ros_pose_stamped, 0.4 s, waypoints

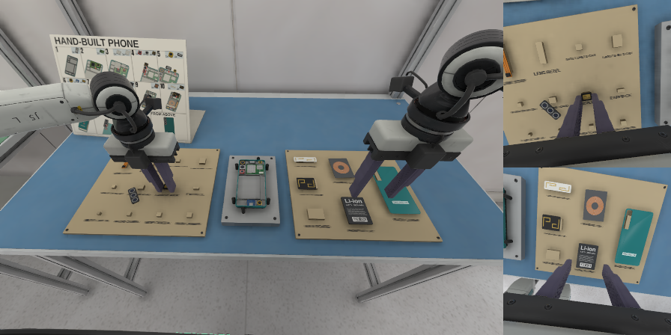R 400 -248 99, 0 1 -100, 1 -100 -1, 66. L 446 239 23, 0 0 -100, 1 -100 0, 21. Base. Head 2 50. Camera 147 3 459, 65 2 -76, 3 -100 0
right_pose: {position: {x: 0.3996, y: -0.2479, z: 0.0989}, orientation: {x: -1.000, y: -0.007, z: 0.001, w: 0.003}}
right_gripper: {position: 0.0662}
left_pose: {position: {x: 0.4464, y: 0.2387, z: 0.0232}, orientation: {x: 1.000, y: 0.006, z: -0.001, w: 0.001}}
left_gripper: {position: 0.0211}
base: {forward: 0.0000, left: 0.0000, turn_left: 0.000}
head: {pan: 0.035, tilt: 0.865}

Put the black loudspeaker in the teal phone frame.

right_pose: {position: {x: 0.3997, y: -0.2481, z: 0.0992}, orientation: {x: -1.000, y: -0.007, z: 0.001, w: 0.003}}
left_pose: {position: {x: 0.4361, y: 0.1966, z: 0.0518}, orientation: {x: 1.000, y: 0.006, z: -0.001, w: 0.001}}
left_gripper: {position: 0.0162}
